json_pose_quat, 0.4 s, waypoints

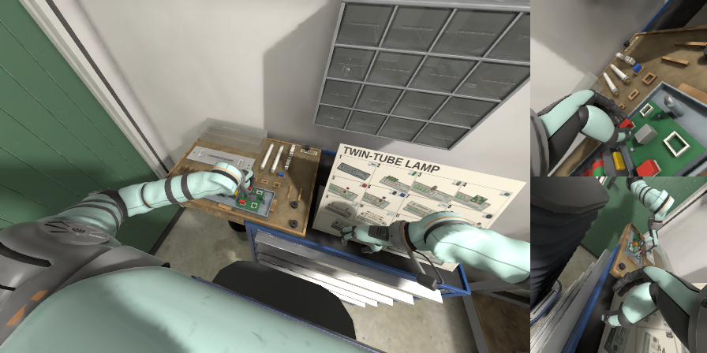R 282 -165 1060, 0 0 -100, 21 98 0, 37, tips 13 15 104, 20 64 106, 5 64 105. L 394 195 1023, 3 0 -100, -100 0 -3, 13, tips 12 -27 104, 20 -52 106, 6 -52 105. Base. Head 18 52. Camera 65 23 1559, 58 19 -79, 31 -95 0
{"right": {"position": [0.282, -0.165, 1.060], "rotation": [0.000, 0.107, 0.994, -0.002], "gripper": 0.037, "thumb": [0.013, 0.015, 0.104], "index": [0.020, 0.064, 0.106], "middle": [0.005, 0.064, 0.105]}, "left": {"position": [0.394, 0.195, 1.023], "rotation": [0.012, -0.705, 0.709, -0.011], "gripper": 0.013, "thumb": [0.012, -0.027, 0.104], "index": [0.020, -0.052, 0.106], "middle": [0.006, -0.052, 0.105]}, "base": [0.000, 0.000, 0.000], "head": [0.315, 0.908]}

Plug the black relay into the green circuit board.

{"right": {"position": [0.282, -0.093, 1.060], "rotation": [0.000, -0.134, 0.991, 0.000], "thumb": [0.013, 0.015, 0.105], "middle": [0.005, 0.065, 0.105]}, "left": {"position": [0.429, 0.184, 1.054], "rotation": [0.012, -0.705, 0.709, -0.008], "gripper": 0.034, "thumb": [0.012, -0.016, 0.104], "index": [0.019, -0.063, 0.105], "middle": [0.006, -0.063, 0.105]}, "head": [0.314, 0.908]}
